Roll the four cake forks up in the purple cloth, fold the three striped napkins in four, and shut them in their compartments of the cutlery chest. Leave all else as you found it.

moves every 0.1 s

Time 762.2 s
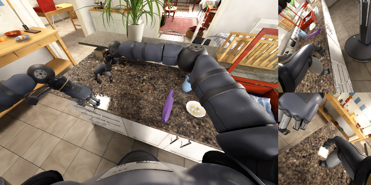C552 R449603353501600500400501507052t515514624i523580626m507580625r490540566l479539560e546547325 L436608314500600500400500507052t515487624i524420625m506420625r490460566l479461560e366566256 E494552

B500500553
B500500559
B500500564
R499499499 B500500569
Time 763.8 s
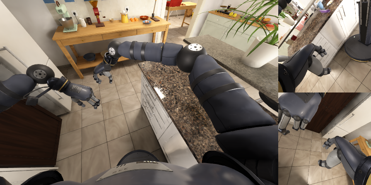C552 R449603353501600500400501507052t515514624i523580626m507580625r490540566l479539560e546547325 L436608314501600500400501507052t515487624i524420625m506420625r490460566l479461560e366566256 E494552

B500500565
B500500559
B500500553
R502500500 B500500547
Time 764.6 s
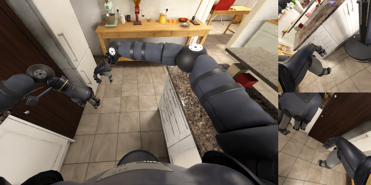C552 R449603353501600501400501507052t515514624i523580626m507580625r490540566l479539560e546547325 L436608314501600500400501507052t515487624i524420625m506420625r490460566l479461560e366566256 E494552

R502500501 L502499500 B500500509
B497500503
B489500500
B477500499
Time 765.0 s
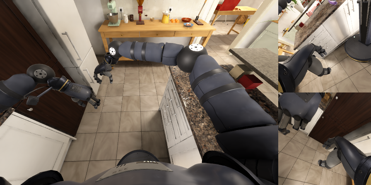C552 R449603353501600500400501507052t515514624i523580626m507580625r490540566l479539560e546547324 L436608313500600499400500507052t515487624i524420625m506420625r490460566l479461560e366566255 E494552

B465500499
L500498495 B455500499
B447500499
B441500499
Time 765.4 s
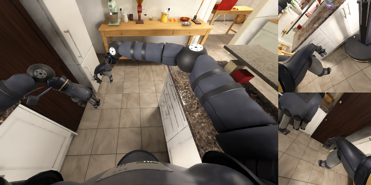C552 R449603353501600500400501507052t515514624i523580626m507580625r490540566l479539560e546547325 L436607314500600500400500507052t515487624i524420625m506420625r490460566l479461560e366566256 E494552

B437500499
B435500499
B435500500
R500499499 B438500500
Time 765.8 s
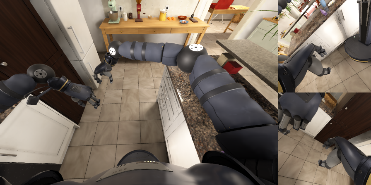C552 R449603353501600500400501507052t515514624i523580626m507580625r490540566l479539560e546547325 L436607314500600500400500507052t515487624i524420625m506420625r490460566l479461560e366566256 E494552

B444500500
B452500499
B461500499
B472500500
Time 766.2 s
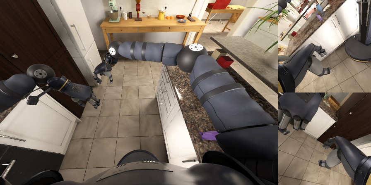C551 R449602354501600501400501507052t515514624i523580626m507580625r490540566l479539560e546547326 L436607314500600500400500507052t515487624i524420625m506420625r490460566l479461560e366566257 E494552

B484500500
B495500499
B500500495
B501500488
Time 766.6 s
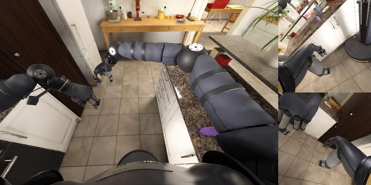C552 R449603353501600501400501507052t515514624i523580626m507580625r490540566l479539560e547547325 L436607314500600500400500507052t515487624i524420625m506420625r490460566l479461560e366566256 E494552

B500500480
B500500473
R502498498 B500500467
R502500500 L502500500 B500500460
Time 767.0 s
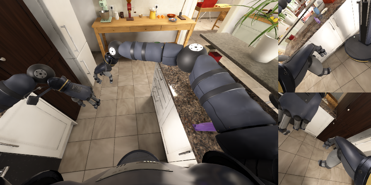C551 R449602353501600501400501507052t515514624i523580626m507580625r490540566l479539560e546547325 L436607314500600500400500507052t515487624i524420625m506420625r490460566l479461560e366566257 E494552

B500500454
L501500501 B500500448
B500500443
B500500437
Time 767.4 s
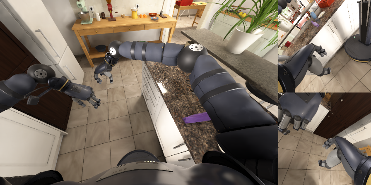C552 R449603353501600500400501507052t515514624i523580626m507580625r490540566l479539560e547547325 L436607314500600500400501507052t515487624i524420625m506420625r490460566l479461560e366567256 E494552

R501499500 B500500433
B500500429
R501500500 L501500501 B500500426
B500500422
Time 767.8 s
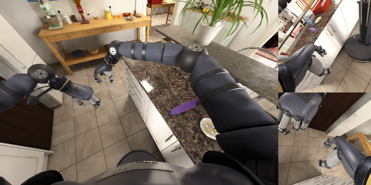C552 R450603353501600500400501507052t515514624i523580626m507580625r490540566l479539560e547547325 L436607314500600500400500507052t515487624i524420625m506420625r490460566l479461560e366567257 E494552

B500500419
R501499500 B500500417
B500500417
B500500416
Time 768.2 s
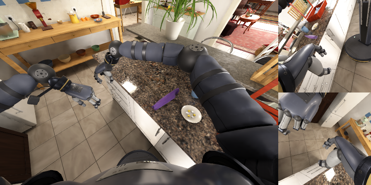C552 R450603354501600500400501507052t515514624i523580626m507580625r490540566l479539560e547547325 L436607314500600500400500507052t515487624i524420625m506420625r490460566l479461560e366567257 E494552

B500500415
B500500415
B500500417
B500500419
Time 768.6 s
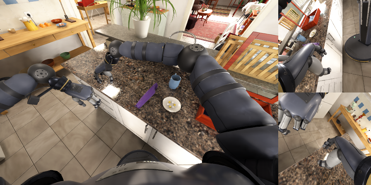C552 R450603354501600500400501507052t515514624i523580626m507580625r490540566l479539560e547547325 L436607314500600500400500507052t515487624i524420625m506420625r490460566l479461560e366567257 E494552

B500500421
R500500499 B500500424
B500500428
B500500432
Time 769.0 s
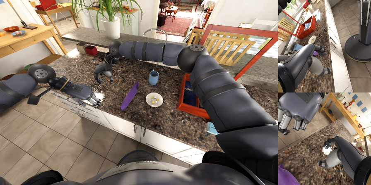C552 R450603354501600500400501507052t515514624i523580626m507580625r490540566l479539560e547547325 L436607314500600500400500507052t515487624i524420625m506420625r490460566l479461560e366567257 E494552

B500500436
B500500441
B500500447
L499500499 B500500453
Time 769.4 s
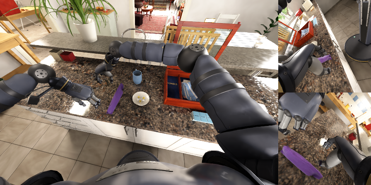C552 R450603354501600500400501507052t515514624i523580626m507580625r490540566l479539560e547547325 L436607314500600500400500507052t515487624i524420625m506420625r490460566l479461560e366567257 E494552

R499500499 B500500459
B500500465
B500500471
B500500478
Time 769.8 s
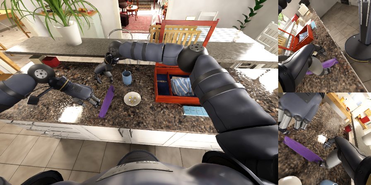C552 R449603353501600500400501507052t515514624i523580626m507580625r490540566l479539560e547547325 L436607314500600500400500507052t515487624i524420625m506420625r490460566l479461560e366567257 E494552

B500500486
R498499499 L499500499 B500500493
hold
hold
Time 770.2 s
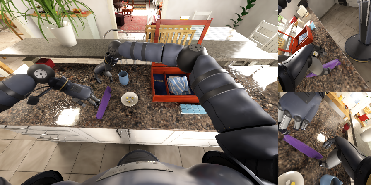C552 R449603353501600500400501507052t515514624i523580626m507580625r490540566l479539560e546547325 L436607314500600500400500507052t515487624i524420625m506420625r490460566l479461560e366566256 E494552

hold
hold
Rt500499500
R499504501t500497500i500502500m500502500 L501503499
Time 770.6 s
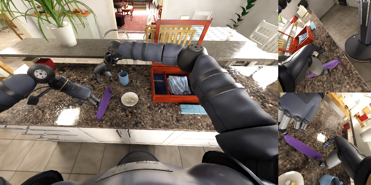C552 R449603353501600500400501507052t515514624i523580626m507580625r490540566l479539560e546547325 L436607314500600500400500507052t515487624i524420625m506420625r490460566l479461560e366566256 E494552

R497509502 L502508498
R494515504m500502500 L503513498
R493519505500500501500 L504516498
R493521505 L504517497
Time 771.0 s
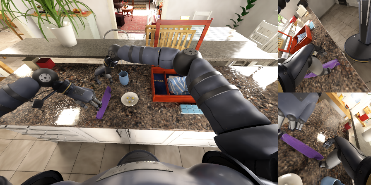C552 R447608355500600500400500507056t515511624i523582626m507582625r490540566l479539560e544552325 L437613313500600500400500507052t515487624i524420625m506420625r490460566l479461560e366568256 E494552

R493521505 L504517497
R493520504 L504516497
R495520504500500501500e491521498 L503517497
R496522503 L502518499
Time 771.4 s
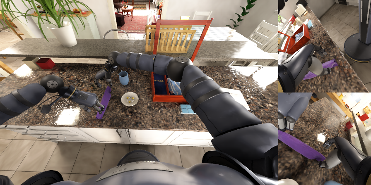C552 R444617357499600500400499507056t515511624i523582626m507583625r490540566l479539560e539559324 L439620312500600500400500507052t515487624i524420625m506420625r490460566l479461560e366570256 E494552

R498522503 L502518499
R499522501 L501517500
R500521499e497519497 L500517499
R500517500e498518496 L500514499
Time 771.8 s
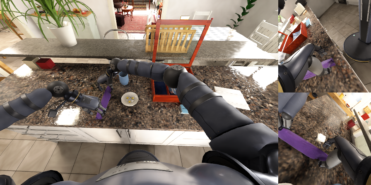C552 R443627357499600500400499507056t515511624i523582626m507583625r490540566l479539560e537567322 L439628312500600500400500507052t515487624i524420625m506420625r490460566l479461560e367573255 E494552

R500513500e499511497 L500510500
R501507500 L500505500
R501502500
hold
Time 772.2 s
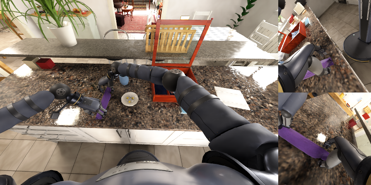C552 R443631358499600500400499507056t515511624i523582626m507583625r490540566l479539560e537570321 L439631312500600500400500507052t515487624i524420625m506420625r490460566l479461560e367574255 E494552

hold
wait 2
L501500501
R501500501
hold
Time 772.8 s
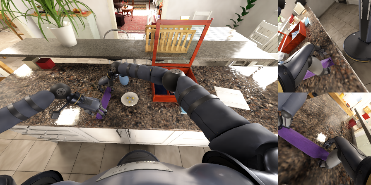C552 R443631358499600500400499507056t515511624i523582626m507583625r490540566l479539560e537570321 L439631312500600500400500507052t515487624i524420625m506420625r490460566l479461560e367574255 E494552

hold
hold
R500503499 L500503500
R500506499 L500506500
R500508499500499500500 L500508499500499499500
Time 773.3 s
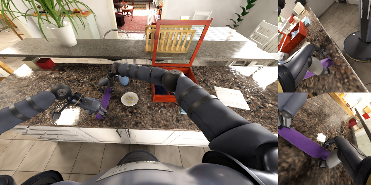C552 R443632358499600500400499506056t515511624i523582626m507583625r490540566l479539560e537571321 L439632312501600500400501506052t515487624i524420625m506420625r490460566l479461560e367574256 E494552

R499508499 L500507499
L500504499
hold
L500500500
R501500500
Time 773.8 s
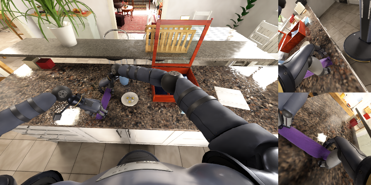C552 R443634357499600500400499506056t515511624i523582626m507583625r490540566l479539560e536572321 L439634312501600500400501506052t515487624i524420625m506420625r490460566l479461560e367575255 E494552

hold
hold
R500501500
R500502500 L500501500
R500503500
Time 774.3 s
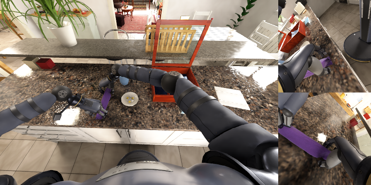C552 R443634357499600500400499506056t515511624i523582626m507583625r490540566l479539560e536572321 L439634312501600500400501506052t515487624i524420625m506420625r490460566l479461560e367575255 E494552

R500504500 L501501500
R500506499 L501501500
L500502500
hold
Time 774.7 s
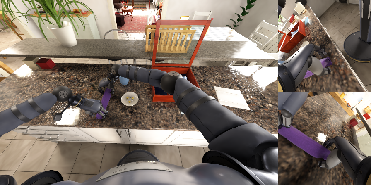C551 R443635358499600500400499506057t515510624i523582626m507583625r490540566l479539560e535573321 L439635312501600500400501506052t515487624i524420625m506420625r490460566l479461560e367575255 E494552

R501505500 L500502501
Rt500501500i500501500
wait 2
Rt500506500i500495500m500495500 Lt500494500i500505500m500505500
L499502501
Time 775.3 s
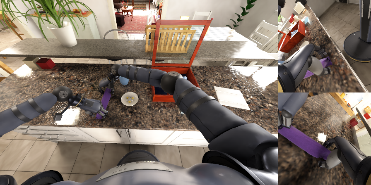C551 R443635358499600500400499506055t515511624i523581626m507581625r490540566l479539560e535573321 L439635312501600500400501506049t515486624i524422626m506422625r490460566l479461560e367575256 E494552

Li500505500m500505500
Ri500495500m500495500 L500503500i500505500m500505500
Ri500495500m500495500 Lt500495500i500505500m500505500
Rt501501500i500495500m500495500 Li500505500m500505500
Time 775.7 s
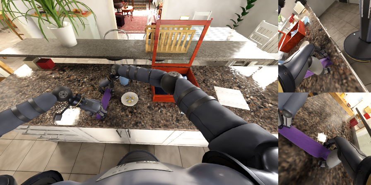C551 R443635358499600500400499506049t514512624i524577626m506575625r490540566l479539560e535573321 L439635312501600500400501506042t515485624i524428626m506428625r490460566l479461560e367575256 E494552

Ri500494500m500495500 Li500506500m500505500
Ri500494500m500495500 Lt500494500i500506500m500505500
Rm500495500 Li500506500m500505500
Ri500493499m500495500 Lt500494500i500506500m500505500
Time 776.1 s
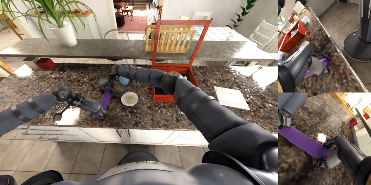C551 R443635358499600500400499506045t515510624i524573626m506569625r490540566l479539560e536573321 L439635312501600500400501506035t515484625i524435626m506434625r490460566l479461560e367575256 E494552

Ri500493499m500495500 L501502501t500493500i500506500m500505500
Ri500494499m500495500 Lt500492500i500506500m500505500
Ri500496500m500495500 Lt500492500i500506500m500506500
Ri500496500m500495500 L500503500t500492500i500506500m500506500
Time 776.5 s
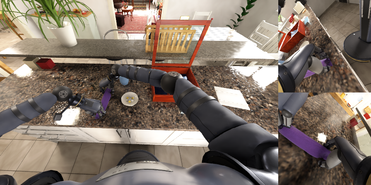C551 R443635358499600500400499506038t515511624i524566625m506563625r490540566l479539560e536573321 L439634312501600500400501506024t515480625i524442626m506440626r490460566l479461560e367575256 E494552

Rm500495500 Lt500491499i500506499m500506499
Ri500496500m500495500 Lt500490499i500507499m500506499
Ri500496500m500495500 Lt500490499i500506499m500506499
Ri500496500m500495500 Lm500505500
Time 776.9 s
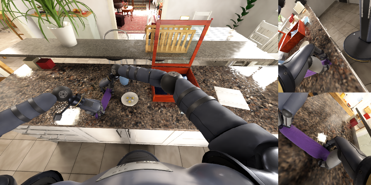C551 R443635358499600500400499506034t515511624i524562625m506557625r490540566l479539560e536573321 L439634312501600500400501506010t514474625i524449625m506447625r490460566l479461560e367575255 E494552

R501506500i500495500m500495500 Lt501492499i500504499m500505500
Ri500495500m500495500 Lt501492499m500505500
R501505500i500495500m500495500 Lt501492500i500503500m500505500
Ri500494500m500495500 Lm500503500
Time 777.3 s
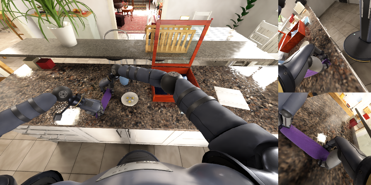C552 R443634358498600500400498506028t515511624i524559626m507551625r490540566l479539560e536573321 L439634312501600500400501506003t515470625i525452625m507452626r490460566l479461560e367575255 E494552

R502506500i500493499m500495500 Lt500492500
Ri499493499 L500503500t500489499
Ri499492499 Lt500492498i499502499
Lt501488497i498504499m499504498l500500499
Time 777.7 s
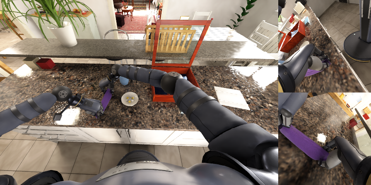C551 R443634358498600500400498506023t515512624i524554626m507547625r490540566l479539560e536573321 L439634312501600500400501506002t514468626i525452625m507451626r490460566l479461560e367575255 E494552

R502506500i500493499 L501503501t501483495i497506498m499507497r500500497l501500497
Rt500509500i499496498m500499499 Lt502482495
Rt500514499i498495498m499497498r500501498l500500498 Lr500500497
Rt501517498i498496498m499495497r500500497l500500497 Lr500500497l501500497
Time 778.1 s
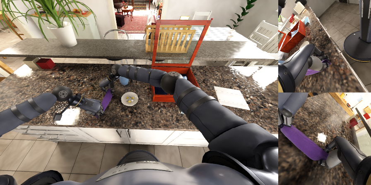C551 R443635358499600500400499506013t515516624i522544624m506545624r490540565l479539559e535573321 L439634312501600500400501506001t514468626i524452625m507452626r490460563l479461557e367575256 E494552

R500505500t501516498i500498499m499496498l501500497 L500504500m499507496
Rr500500497l501500497 Lr500500497
Rt500509499i501501500r500500497 Lr500500497l500500498
Rt500508499r500500497l500500498 Ll500500498
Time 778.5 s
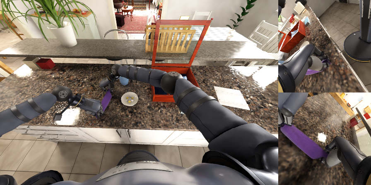C551 R443635358499600500400499506001t516526623i522541622m505542623r490540562l479539555e535573321 L439634312501600500400501506001t514468626i524452625m507452626r490460559l479461554e367575255 E494552

Rt500508499r500500497l500500498 Lr500499497
R499505500t500509499l500500498 Ll500499498
Rr500501497l500501498
Rl500501498 Lr499499499
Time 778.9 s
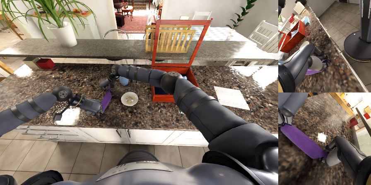C551 R443635358499600500400499506000t516526624i522541622m505542623r490540559l479540553e535573321 L439634312501600500400501506001t514468626i524452625m507452626r490459557l479460552e367575256 E494552

Ll500499499
Rt500509498r499501498l500501499 Lr500498499
R499505500l500501499
Lr500498499l500499500
Rr500502499l500501499
hold
hold
R499504500
hold
R499505500
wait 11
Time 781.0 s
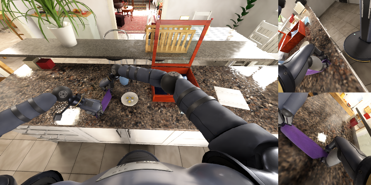C551 R443635358499600500400499506000t515527624i522541622m505542623r490543556l478542551e535573321 L439634312501600500400501506001t514468626i524452625m507452626r490457556l478458551e367575256 E494552

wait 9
Rt501511498i500499500m500498499 Lt502481494i498508497m498508496
Rt501517496i499497499m500496498l500500501 Lt503474491i496510496m498511494
Rt501518495m499495497 Lt503473490i496511495
Rt501518495 L499503501
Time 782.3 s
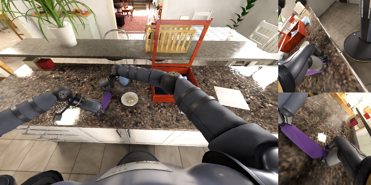C551 R443635358499600500400499506000t516529624i523542623m506542623r490543556l478542551e535573321 L439634312501600500400501506000t514467626i523452625m504453626r490457556l478458551e367575256 E494552

R499504500i498495498l501500500 L500502501
R499503500 L500501501
R500501500 L500500501i495509496
R500500500 L499498500
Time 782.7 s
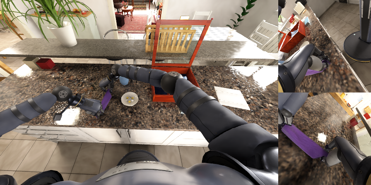C552 R443635358499600500400499506000t516529624i523543623m506542623r490543556l478542551e536573321 L439634312501600500400501506000t514466625i525453625m503453626r490457556l478458551e367575255 E494552

R500498500 L500497500
R500496500500500500500 L500495500
R500494500 L501494500
R500493500 L500493500
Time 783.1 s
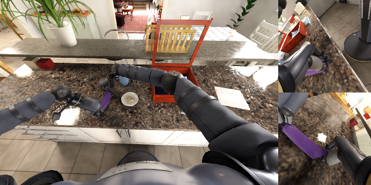C552 R443633357499600500400499506000t516530624i524543623m506542623r490543556l478542551e536572321 L439632312501600500400501506000t513466625i523452625m503453626r490457556l478458551e367574255 E494552

R500492500 L500492500
R500490500t501517495 L500491500
R501489500 L500489499
R501489500 L500488499
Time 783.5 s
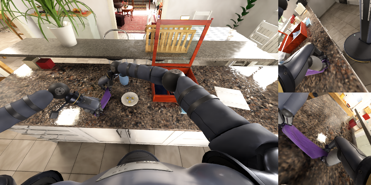C552 R443629357499600500400499506000t516530624i524543623m506542623r490543556l478542551e537570321 L439628312501600500400501506000t513466625i523452625m503453626r490457556l478458551e367573255 E494552

R500488500 L500488500
R500488500 L500489500
R500489500 L500490499
R500491499 L501491499
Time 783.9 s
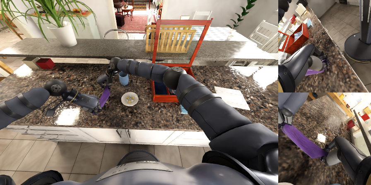C552 R443624357499600500400499506000t516530624i524543623m506542623r490543556l478542551e538567322 L439624312501600500400501506000t513466625i523452625m503453626r490457556l478458551e366572255 E494552

R501494499 L501494500
R501498500
hold
hold
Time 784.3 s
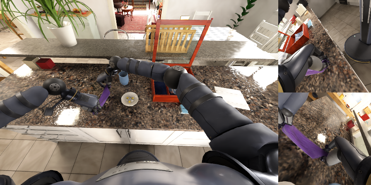C552 R443623357499600500400499506000t516530624i524543623m506542623r490543556l478542551e538567322 L439622312501600500400501506000t513466625i523452625m503453626r490457556l478458551e366571255 E494552

hold
hold
R502495500 L502495500
R504489500 L504489500
R507483501 L507483501
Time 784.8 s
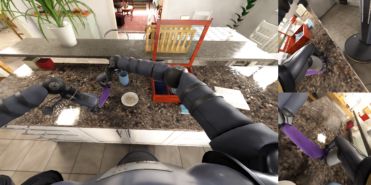C552 R444621357499600500400499506000t516530624i524543623m506542623r490543556l478542551e539566323 L440620312501600500400501506000t513466625i523452625m503453626r490457556l478458551e367571255 E494552

R510479501e509486505 L510479501
R511477502e512483504 L511477501501501501500
R511478502 L512478501
R513480502 L515481502500500500500
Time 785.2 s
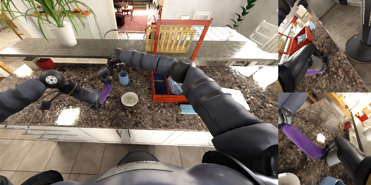C552 R448612358499600500400499506000t516530624i524543623m506542623r490543556l478542551e544560324 L444611313500600501400500507000t513466625i523452625m503453626r490457556l478458551e367570259 E494552

R516482502 L518484503
R520486503 L521487504
R522490504 L523491504
R523494504500500500500 L524495504
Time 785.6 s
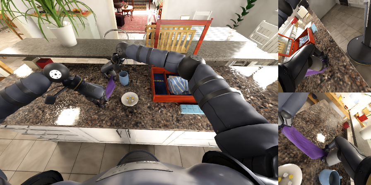C552 R456606359499600500400499506000t516530624i524543623m506542623r490543556l478542551e552557325 L453606314501600500400501506000t513466625i523452625m503453626r490457556l478458551e371571267 E494552

R524496504501500500500 L524496504e511502520
R524497504 L523497504e512501520
R524497504 L524497504e512501520
R524497504 L524497504
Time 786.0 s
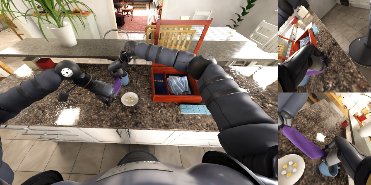C552 R467604361499600501400499506000t516530624i524543623m506542623r490543556l478542551e562557325 L463604316501600500400501506000t513466625i523452625m503453626r490457556l478458551e376572276 E494552

R524496505501499499500 L524496504
R524496504e518497498 L524496504500499500500
R524497504e520495497 L524497504
R524498504500500500500 L524497504
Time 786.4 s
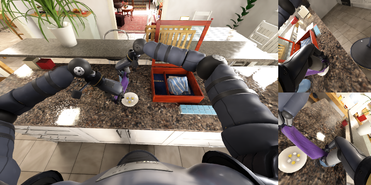C552 R477603363500600502400499505000t516530624i524543623m506542623r490543556l478542551e570556324 L474603318500600500400500506000t513466625i523452625m503453626r490457556l478458551e383573285 E494552

R524497504501500500500 L524497504
R523495505 L524496505
R523497505 L524497505
R523498506 L523498507
